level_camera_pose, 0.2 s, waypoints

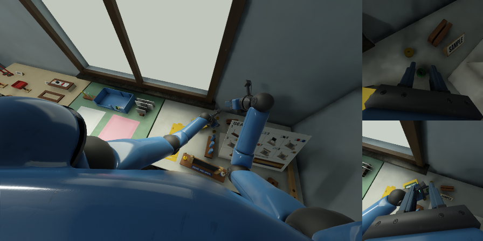R 278 540 426, -14 79 60, 97 0 23, 33. L 280 839 463, 56 78 28, 43 0 -90, 37. Base. Camera 868, 0 87 50, 100 0 0
R570635356486579560597500523033 L570710366556578528543500410037 B500500500

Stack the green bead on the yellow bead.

L570712366
